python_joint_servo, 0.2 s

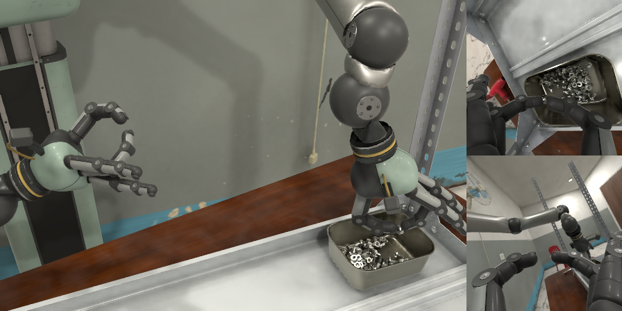R joints 45 37 -109 106 49 27 160, 410 81 985, 28 86 43, 94 -14 -32, 18, tips 0 -19 129, 23 99 132, 0 17 130, -23 102 130. L joints 72 44 -83 72 -74 -33 162, 654 403 821, 26 29 -92, -61 -69 -39, 4, tips 0 13 129, 23 -87 141, 0 -9 131, -23 -87 140. Torso joints 726. Camera 990 -105 1313, -72 44 -54, 53 85 0
right.servo_j([0.790, 0.643, -1.902, 1.852, 0.862, 0.479, 2.797])
right.gripper.move(0.018)
right.move_thumb(0.000, -0.019, 0.129)
right.move_index(0.023, 0.099, 0.132)
right.move_middle(0.000, 0.017, 0.130)
right.move_ring(-0.023, 0.102, 0.130)
left.servo_j([1.261, 0.767, -1.443, 1.262, -1.293, -0.574, 2.832])
left.gripper.move(0.004)
left.move_thumb(0.000, 0.013, 0.129)
left.move_index(0.023, -0.087, 0.141)
left.move_middle(0.000, -0.009, 0.131)
left.move_ring(-0.023, -0.087, 0.140)
torso.move(0.726)

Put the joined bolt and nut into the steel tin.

right.gripper.move(0.019)
right.move_thumb(0.000, -0.018, 0.129)
right.move_index(0.023, 0.103, 0.128)
left.servo_j([1.239, 0.764, -1.448, 1.248, -1.259, -0.579, 2.814])
left.gripper.move(0.000)
left.move_thumb(0.000, 0.009, 0.127)
left.move_index(0.023, -0.086, 0.141)
left.move_middle(0.000, -0.004, 0.128)
left.move_ring(-0.023, -0.087, 0.141)
